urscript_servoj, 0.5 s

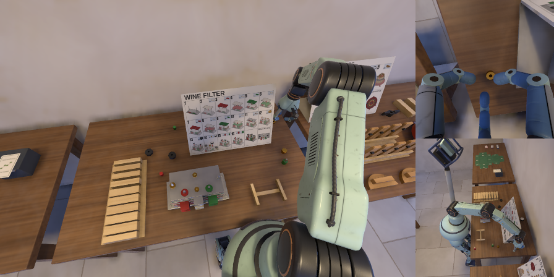R joints 28 60 63 6 54 -82, 564 -290 55, 0 5 -100, 63 78 4, 34, tips 0 -25 133, 22 13 132, -22 12 132. Torso joints 314. Base. Head -10 56. Camera 39 197 754, 55 -10 -83, -17 -98 0
servoj([0.4823, 1.0515, 1.1069, 0.1038, 0.9396, -1.4355])
rq_move(193)
set_thumb([0.000, -0.025, 0.133])
set_index([0.022, 0.013, 0.132])
set_middle([-0.022, 0.012, 0.132])
set_torso([0.314])
set_base([0.000, 0.000, 0.0000])
set_head([-0.1753, 0.9791])

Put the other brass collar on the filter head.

servoj([0.4483, 1.0583, 1.1188, 0.1182, 0.9123, -1.3951])
set_thumb([0.000, -0.026, 0.133])
set_index([0.022, 0.013, 0.133])
set_middle([-0.022, 0.013, 0.132])
